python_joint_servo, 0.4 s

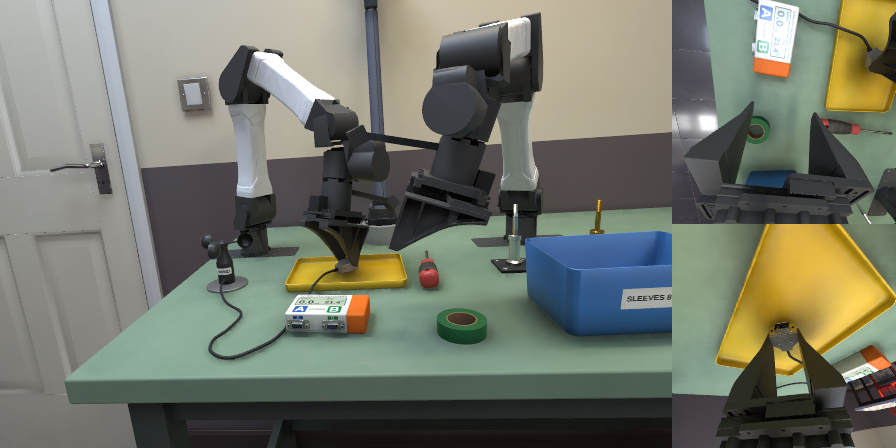R joints 55 3 122 54 104 101, 221 -71 28, 21 -13 -97, 71 70 6, 32. L joints 28 29 73 71 73 112, 408 11 122, -4 -31 -95, -99 13 0, 75. Camera 945 -21 264, -97 -9 -22, -8 99 -7
right.servo_j([0.961, 0.048, 2.133, 0.945, 1.823, 1.756])
right.gripper.move(0.032)
left.servo_j([0.494, 0.506, 1.277, 1.237, 1.274, 1.950])
left.gripper.move(0.075)

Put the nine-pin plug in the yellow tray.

right.servo_j([0.965, 0.061, 2.141, 0.931, 1.824, 1.759])
right.gripper.move(0.052)
left.servo_j([0.493, 0.497, 1.283, 1.233, 1.273, 1.950])
